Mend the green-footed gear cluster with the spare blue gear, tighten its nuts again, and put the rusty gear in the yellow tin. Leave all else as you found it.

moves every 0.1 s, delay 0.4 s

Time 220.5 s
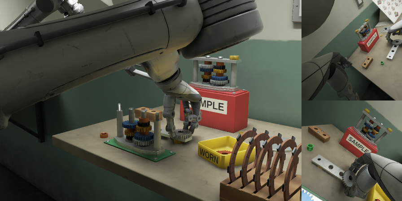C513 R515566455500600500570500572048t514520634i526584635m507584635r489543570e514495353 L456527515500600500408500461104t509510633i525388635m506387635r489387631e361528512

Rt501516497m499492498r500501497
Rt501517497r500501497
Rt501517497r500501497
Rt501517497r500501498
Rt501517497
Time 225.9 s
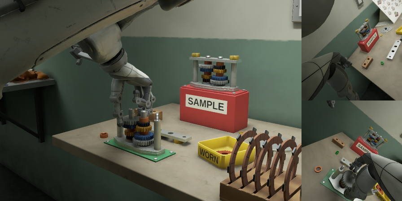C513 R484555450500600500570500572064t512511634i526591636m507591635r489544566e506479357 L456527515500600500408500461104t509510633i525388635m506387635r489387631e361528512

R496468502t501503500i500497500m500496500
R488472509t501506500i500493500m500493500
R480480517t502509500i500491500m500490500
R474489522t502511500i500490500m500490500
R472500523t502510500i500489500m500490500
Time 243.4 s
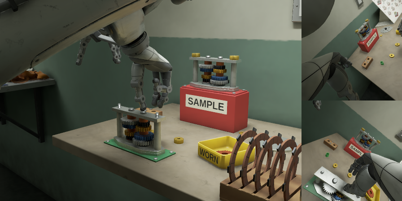C513 R496546448498600499570502572035t515526634i526577635m507577635r489543571e509478349 L456527515500600500408500461104t509510633i525388635m506387635r489387631e361528512

R499494524t502516497i499496500m500496499r500500498
R500506535t501503499i500499500m500499500r500500501
R501516538r500500501
R501524536t499495501
R500531529
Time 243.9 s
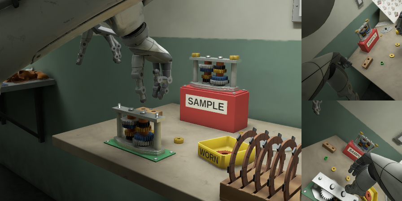C513 R497541453500600500570500572030t515529634i525576635m507575635r489543571e507477353 L456527515500600500408500461104t509510633i525388635m506387635r489387631e361528512

R500537520
R500535512
R500527505
R499517501
R499508499
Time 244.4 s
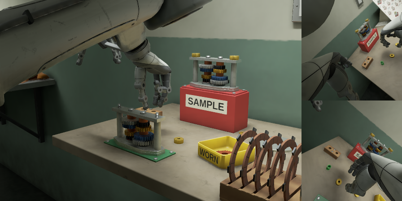C513 R497553470500600499570501572032t515527634i526575635m507575635r489543571e502486367 L456527515500600500408500461104t509510633i525388635m506387635r489387631e361528512

R499503499
R500501499
hold
hold
hold
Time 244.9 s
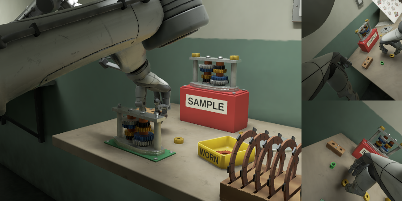C513 R497564473500600500570500572032t515527634i526575635m507575635r489543571e501493372 L456527515500600500408500461104t509510633i525388635m506387635r489387631e361528512

R497506498
R496512497
R497513497
R499511498t500502500i500498500m500498500
R500507499t501506500i500495500m500495500
R500503499i500495500m500495500
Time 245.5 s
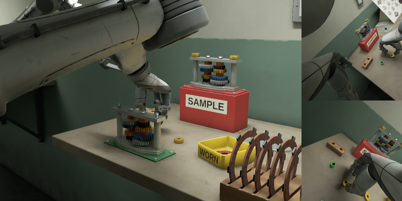C513 R497566473500600500570500572032t515527634i526575635m507575635r489543571e501495372 L456527515500600500408500461104t509510633i525388635m506387635r489387631e361528512

Rt500501500i500499500m500499500
Rt501506499i500498499m500497499r500500499
Rt501510497i499495498m500495498r500500497
Rt501513497i499494499m500494498
Rt501510497r500500497
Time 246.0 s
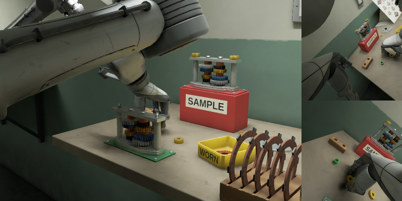C513 R496571473500600500570500572024t515530634i526570636m507570636r489543571e502496372 L456527515500600500408500461104t509510633i525388635m506387635r489387631e361528512

Rt500509497r500500497
Rt500510498r500500497
Rt500509498r500500497
Rt500510498r500501497
Rt500509498i500495499r500501497
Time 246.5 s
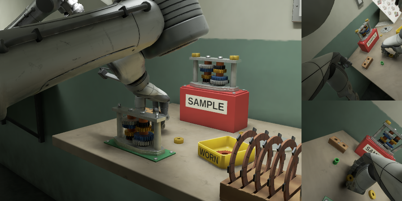C513 R496571473500600500570500572019t516534634i525569635m507568635r489543568e502496373 L456527515500600500408500461104t509510633i525388635m506387635r489387631e361528512

R499499499t500509497r500501497
R499495499t500509497
R499489498500499500500t500509497r500501498
R499479498500493500500t500509497
R498471497500488500500t500509498r500502499
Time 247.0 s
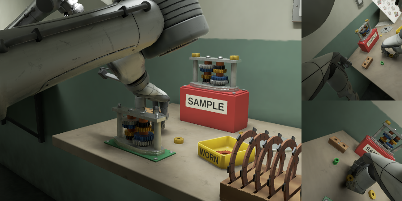C513 R496571473500600500570500572018t516534634i526568635m507568635r489544563e502496373 L456527515500600500408500461104t509510633i525388635m506387635r489387631e361528512

R496466495500485500500t500509498
R493464494500484500500t500509498
R489466491500485501500t500509497
R485468488500485501500t500509497
R482472484500485500500t500509497
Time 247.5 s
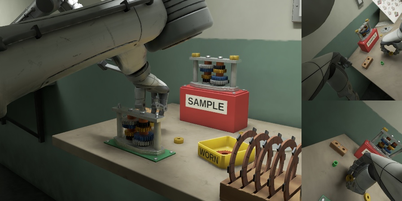C513 R496561472500600500560500580018t516534634i526568635m507568635r489546560e504492368 L456527515500600500408500461104t509510633i525388635m506387635r489387631e361528512

R478477481500485500500t500509498i499495498
R474484479500485501500t500509498
R473491478500484501500t500509498
R477500481500484501500t500509498
R482507485500486501500t500509498
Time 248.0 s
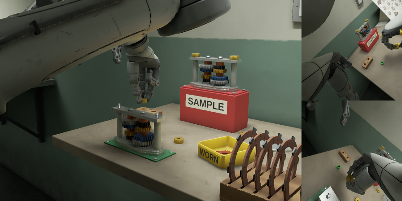C513 R488544466501600500535500594018t516534633i526568635m507568635r489547560e508487359 L456527515500600500408500461104t509510633i525388635m506387635r489387631e361528512

R490506491500492501500t500509498
Rt500510498
R499499499499499500500t500510498
Rt500510498
Rt500509497
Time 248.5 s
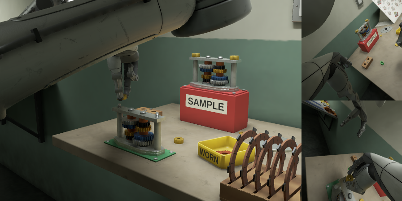C513 R477543457500600501508499600018t516533634i526568635m507568635r489547560e512490353 L456527515500600500408500461104t509510633i525388635m506387635r489387631e361528512

R499500498t500509497
R499501498t500509497
R499502499t500509498
R499503499t500509498
R500503499t500509498
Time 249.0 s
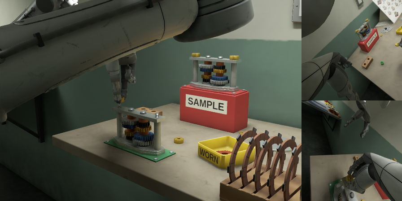C513 R477543457500600500507500600018t516534634i526568635m507568635r489547560e512490353 L456527515500600500408500461104t509510633i525388635m506387635r489387631e361528512

R500503498t500510497
R500503498t500510497
R499502499t500510497
R499500499t500509498
Rt500509498
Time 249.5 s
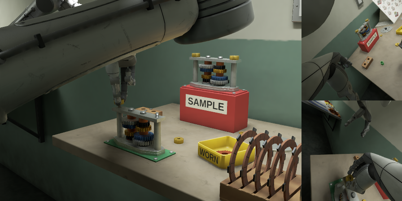C513 R476545457500600500507500600018t516533634i526568635m507568635r489547560e513491354 L456527515500600500408500461104t509510633i525388635m506387635r489387631e361528512

Rt500509498
Rt500507498i499497499m500497499
Rt500502500i500499500m500499500
Rt500499500i500501500m500501500
hold
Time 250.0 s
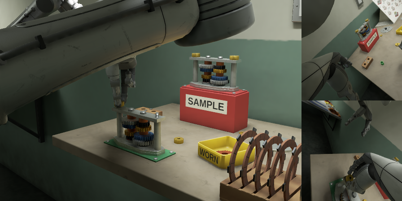C513 R476546457500600500507500600018t516534634i526568635m507568635r489547560e513491354 L456527515500600500408500461104t509510633i525388635m506387635r489387631e361528512

Rt500499500i500501500
Ri500501500m500501500
Rt500497500i500503500m500503500
Rt499493500i500507500m500508500r500499503
Rt499492500i500507500m500508500r500497506
Rm500505500r500497507
Rr500498507
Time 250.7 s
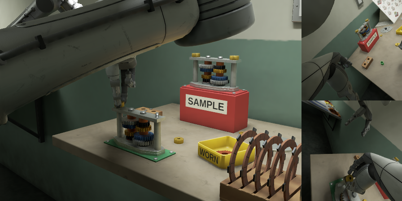C513 R476546457500600500507500600023t515532634i526570635m507570635r489547560e513491354 L456527515500600500408500461104t509510633i525388635m506387635r489387631e361528512

hold
Rr500500503
hold
Rr500500501
hold
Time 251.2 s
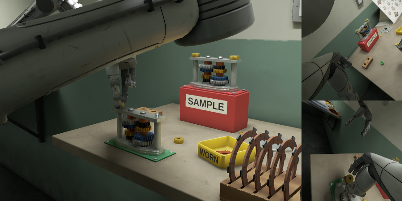C513 R476546457500600500507500600038t514524634i526578635m507578635r489543569e513491354 L456527515500600500408500461104t509510633i525388635m506387635r489387631e361528512

hold
R509499493
R518500486
R516500481
R508499479
R497499479
R486499482500500500500i499493500e501493492
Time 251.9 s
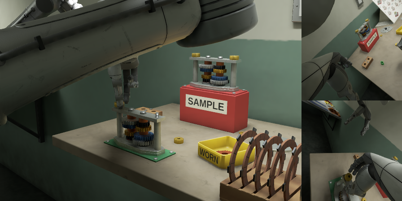C513 R480546455500600500507500600039t514523634i526579635m507578635r489543571e515492350 L456527515500600500408500461104t509510633i525388635m506387635r489387631e361528512

R477499488i500494500e497491500
R473499495e494493508
R476499503i501500500
R480500508i501502500
R487501514
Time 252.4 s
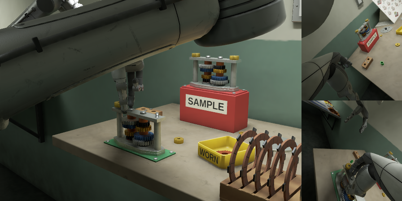C513 R478546446500600501508499600038t514523634i525576635m507578635r489543571e516489343 L456527515500600500408500461104t509510633i525388635m506387635r489387631e361528512

R496501519i500502500m501506502
R507501518m501508503
R517501514m500512504
R525502506m499511504
R526502499m498505501
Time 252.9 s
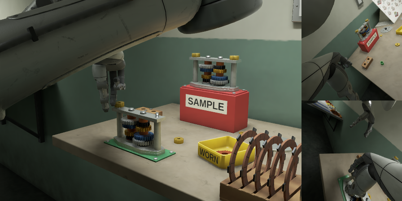C513 R469546451500600500507500600035t514523634i526578635m507570633r489543571e512488352 L456527515500600500408500461104t509510633i525388635m506387635r489387631e361528512

R521499492m499498499
R515499486m500496499
R506499481m500496499
R498499479i500494499
R487499483m500499499
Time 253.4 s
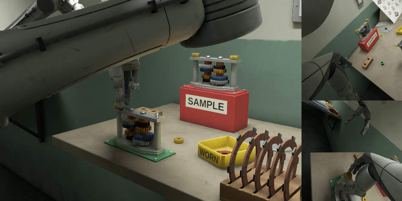C513 R480547454500600500507500600042t514523634i526581636m506583637r489543571e515492350 L456527515500600500408500461104t509510633i525388635m506387635r489387631e361528512

R478499489i501493499
R472499495
R475499501i501501500
R480500508i500502501
R487501515m501504502
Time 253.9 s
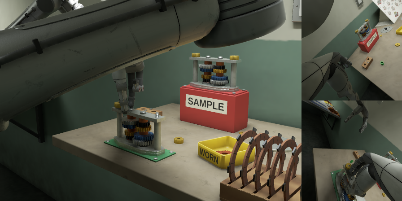C513 R478547446500600501508499600038t514523634i525575635m507578635r489543571e517490344 L456527515500600500408500461104t509510633i525388635m506387635r489387631e361528512

R497501519i500502501
R506501520i500501500m501508503
R517501518m500513504
R524502515m500514505
R516501508m499507502
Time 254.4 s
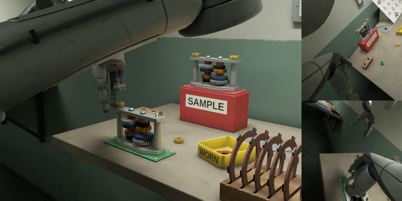C513 R469546451500600500507500600034t514523634i526578636m507569633r489543571e513488351 L456527515500600500408500461104t509510633i525388635m506387635r489387631e361528512

Rm499498499
R498498499m499495498
hold
hold
hold
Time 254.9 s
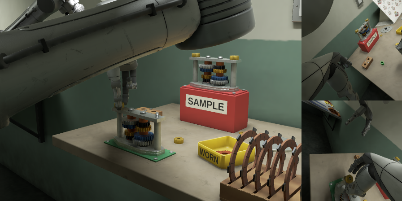C513 R477547458500600500507500600041t514523634i526578636m507583637r489543571e513492354 L456527515500600500408500461104t509510633i525388635m506387635r489387631e361528512

R509499491
R516499484e509501484
R516499481
R511499481
R501499481i499495499
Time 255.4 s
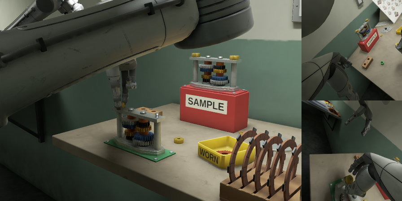C513 R478547457500600500507500600039t514523634i526578636m506579635r489543571e513492353 L456527515500600500408500461104t509510633i525388635m506387635r489387631e361528512

R494499482i499494499
R500499489
R509499499
R510499514i501500500
R502500524
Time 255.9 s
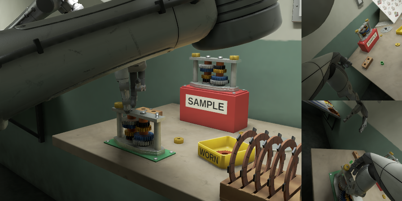C513 R482547448500600501508499600040t514523634i525580636m506579635r489543571e517492345 L456527515500600500408500461104t509510633i525388635m506387635r489387631e361528512

R492500518i500501500
R486499505
R494498491
R503499484
R500499480
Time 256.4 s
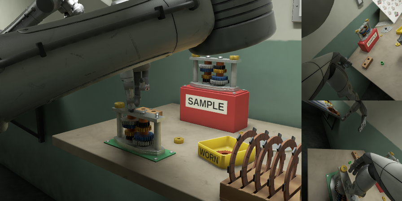C513 R484547454500600500507500600039t514523634i526577635m506579635r489543571e516493349 L456528515500600500408500461104t509510633i525388635m506387635r489387631e361528512

R494499481i500496500
R501499490
R509499500i501498500
R510499514i501500500
R503500523i500501500
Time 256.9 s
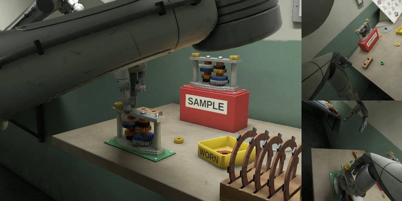C513 R482547448500600500508500600040t514523634i525579635m506579635r489543571e517492345 L456527515500600500408500461104t509510633i525388635m506387635r489387631e361528512

R492500517
R486499505
R494498492
R503499484
R500499480
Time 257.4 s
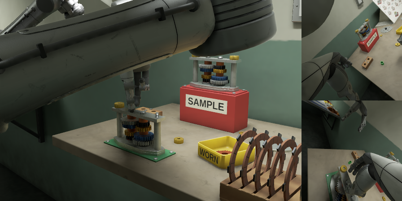C513 R484547454500600500507500600039t514523634i526578635m506579635r489543571e516494349 L456528515500600500408500461104t509510633i525388635m506387635r489387631e361528512

R494499481i500495500
R500499490e502498493
R509499500
R510499514
R503500523i500501500
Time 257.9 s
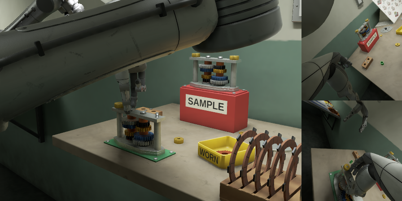C513 R482547447500600500508500600040t514523634i525580636m506579635r489543571e517492343 L456527515500600500408500461104t509510633i525388635m506387635r489387631e361528512

R492500517
R486499505
R493498492
R503499484
R501499480
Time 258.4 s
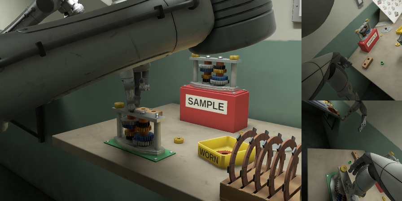C513 R484547454500600500507500600039t514523634i526578636m506579635r489543571e516493349 L456528515500600500408500461104t509510633i525388635m506387635r489387631e361528512

R495499481i500495499
R500499489
R508499500
R509499514
R502500524i500501500
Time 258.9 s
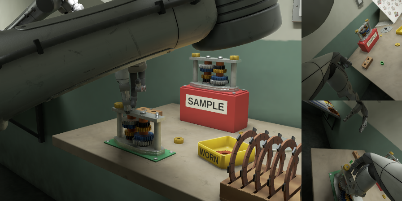C513 R482547448500600500508500600040t514523634i525580636m506579635r489543571e517492345 L456527515500600500408500461104t509510633i525388635m506387635r489387631e361528512

R484500524
R471498517
R477498508
R491499502
hold
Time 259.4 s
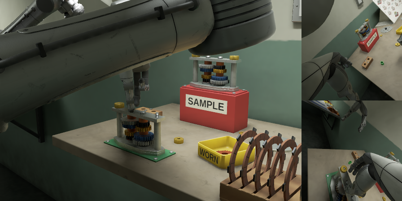C513 R484547454500600500507500600039t514523634i526578635m506579635r489543571e516493347 L456527515500600500408500461104t509510633i525388635m506387635r489387631e361528512

hold
hold
hold
R508499492
R516499485
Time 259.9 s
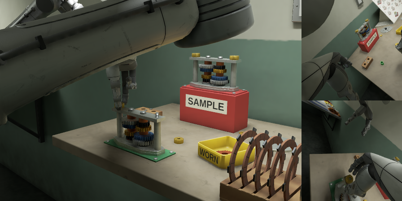C513 R477547458500600500507500600039t514523634i526578635m506579635r489543571e513492354 L456527515500600500408500461104t509510633i525388635m506387635r489387631e361528512

R516499481
R510499481
R500499481i499496500
R493499482i499494500
R500499489
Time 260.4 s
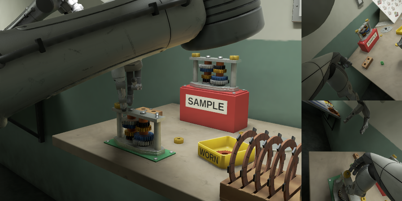C513 R482547453500600500507500600041t514523634i526581636m506579635r489543571e516493348 L456527515500600500408500461104t509510633i525388635m506387635r489387631e361528512

R508499499i501495499e501502499
R509499514i501500500
R502499524
R492499518i500502500
R487499504
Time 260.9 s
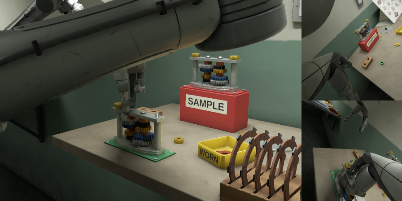C513 R484547447500600500508500600038t514523634i525576636m506579635r489543571e518492343 L456527515500600500408500461104t509510633i525388635m506387635r489387631e361528512

R494499491
R503499484
R500499481
R494499481i500495500
R500499489
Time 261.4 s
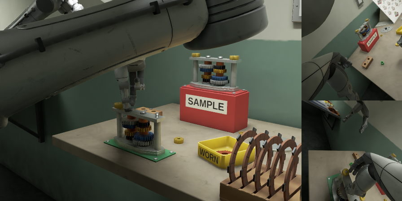C513 R482547453500600500507500600040t514523634i525581636m506579635r489543571e515492348 L456527515500600500408500461104t509510633i525388635m506387635r489387631e361528512

R508499499
R510499514
R502499525i500501500
R484499524
R471499517
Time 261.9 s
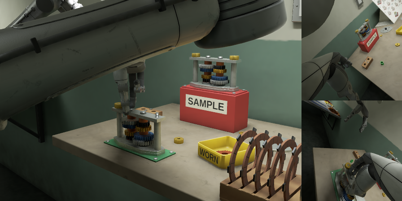C513 R483547447500600500507500600039t514523634i525577636m506579635r489543571e517491343 L456527515500600500408500461104t509510633i525388635m506387635r489387631e361528512

R477499508
hold
R499499499
hold
R499499499
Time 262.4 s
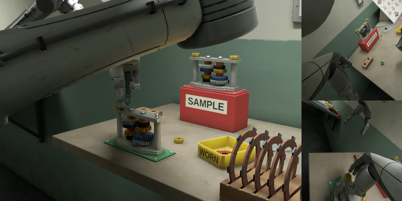C513 R477547458500600500507500600039t514523634i525578636m506579635r489543571e513491354 L455527515500600500408500461104t509510633i525388635m506387635r489387631e361528512

hold
Rt500503500i500497500m500498500
R500499498t500502500i500499500
Rt501509498i500495499m500496499r500500499
Rt500502500i500498500m500499500r500500501
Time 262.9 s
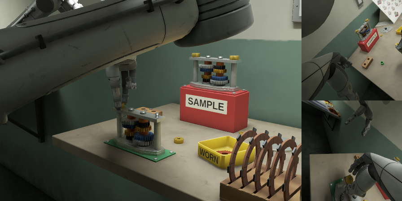C513 R476547458500600500507500600039t514523634i525578636m506579635r489543571e512491354 L456527515500600500408500461104t509510633i525388635m506387635r489387631e361528512

Rt500503500i500498500m500499500r500500501
Rt501511498i500494499m500495499r500500498
Rt500500501i500498500m500499500r500500499
Rt500498500i500496500m500497500r500500501
Ri500497501m500497501r500500501
Rt500499500i500495500r500500501
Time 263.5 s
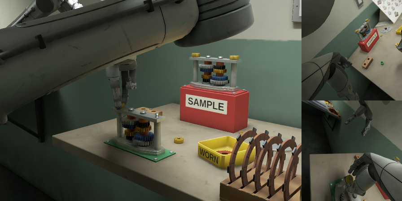C513 R476547458500600500507500600027t515531634i525573635m506574635r489543571e513491354 L456527515500600500408500461104t509510633i525388635m506387635r489387631e361528512

Ri500495500m500495500
Ri500494500m500495500
Ri500499500m500495500
Rm500495500
Rt501508498i499494498m500497498r500500499
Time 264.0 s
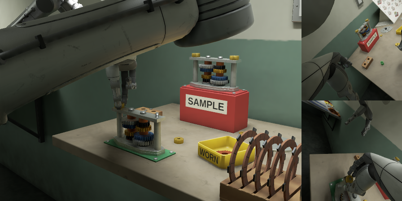C513 R476547458500600500507500600023t515529634i526567636m506569635r489543571e513491354 L456527515500600500408500461104t509510633i525388635m506387635r489387631e361528512

Rt502518495i498489497m500493496r500500497
Rt503528490i498484494m500488493
Rt502527491r500500497
Rt501520494i498487495m499491496r500500497
Rt502521493m499490496r500500497
Rt502524492i496486495m499489496r500500497
Rt502523492m500490496r500501497
